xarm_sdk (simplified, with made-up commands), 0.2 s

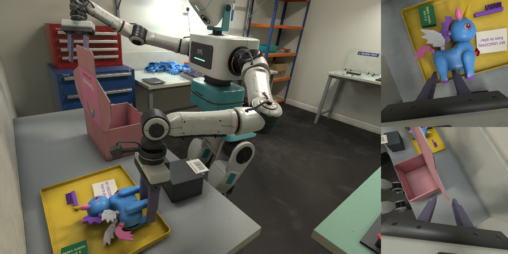R 640 -234 336, 15 34 -93, 92 -40 0, 50. L 527 464 42, 8 1 -100, 5 -100 0, 46. Base. Camera 649 922 519, -42 -81 -42, -90 43 6
right.set_servo_cartesian([640.2, -233.9, 336.4, 180.0, -22.0, 66.3])
right.set_gripper_position(330)
left.set_servo_cartesian([526.7, 463.7, 42.3, -180.0, -4.9, 3.1])
left.set_gripper_position(307)
base.move(0.0, 0.0, 0.0)

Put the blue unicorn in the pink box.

right.set_servo_cartesian([639.9, -233.9, 336.3, 180.0, -22.0, 66.3])
left.set_servo_cartesian([526.6, 463.7, 31.3, -180.0, -5.0, 3.1])
base.move(-0.1, 0.0, 0.0)
